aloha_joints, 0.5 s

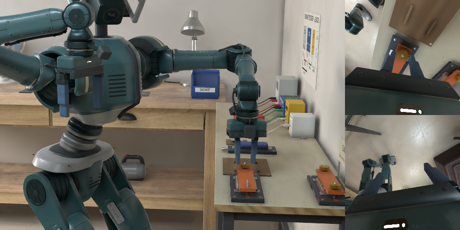R joints 35 115 -8 124 -57 101 -152, 262 -392 1096, 0 0 -100, 0 -100 0, 110. L joints 94 34 -103 100 -89 79 -168, 458 131 867, 0 1 -100, 80 60 0, 36. Torso joints 346. Base. Camera 1087 -1417 1362, -48 85 -21, 87 50 1
[1.636, 0.599, -1.800, 1.743, -1.550, 1.380, -2.932, 0.33, 0.605, 2.000, -0.144, 2.157, -0.992, 1.761, -2.662, 1.00, 0.346, 0.000, 0.000, 0.000]

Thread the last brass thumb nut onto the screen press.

[1.770, 0.850, -1.792, 1.919, -1.473, 1.467, -2.566, 0.36, 0.606, 2.000, -0.145, 2.158, -0.992, 1.761, -2.661, 1.00, 0.346, 0.000, 0.000, 0.000]
